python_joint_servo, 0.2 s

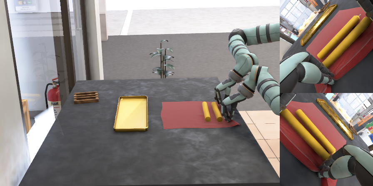R joints 79 46 -79 121 67 -103 128, 474 -69 13, 0 0 -100, 100 0 0, 0, tips 12 33 106, 18 42 105, 4 41 106. L joints 59 43 -57 122 64 -115 116, 475 90 13, 0 0 -100, -100 0 0, 0, tips 11 -33 106, 17 -41 105, 3 -41 106. Torso joints 182. Base. Camera 749 1416 606, 5 -94 -34, -100 -4 -3
right.servo_j([1.376, 0.804, -1.381, 2.105, 1.173, -1.792, 2.234])
right.gripper.move(0.000)
right.move_thumb(0.012, 0.033, 0.106)
right.move_index(0.018, 0.042, 0.105)
right.move_middle(0.004, 0.041, 0.106)
left.servo_j([1.025, 0.747, -1.002, 2.131, 1.124, -2.004, 2.024])
left.gripper.move(0.000)
left.move_thumb(0.011, -0.033, 0.106)
left.move_index(0.017, -0.041, 0.105)
left.move_middle(0.003, -0.041, 0.106)
torso.move(0.182)
base.move(0.000, 0.000, 0.000)

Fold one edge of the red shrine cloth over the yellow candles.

right.servo_j([1.378, 0.805, -1.379, 2.098, 1.174, -1.788, 2.226])
right.move_thumb(0.014, 0.055, 0.097)
right.move_index(0.016, 0.029, 0.100)
right.move_middle(0.004, 0.034, 0.102)
left.servo_j([1.030, 0.748, -0.999, 2.126, 1.132, -2.004, 2.019])
left.move_thumb(0.014, -0.056, 0.098)
left.move_index(0.017, -0.028, 0.099)
left.move_middle(0.004, -0.034, 0.102)
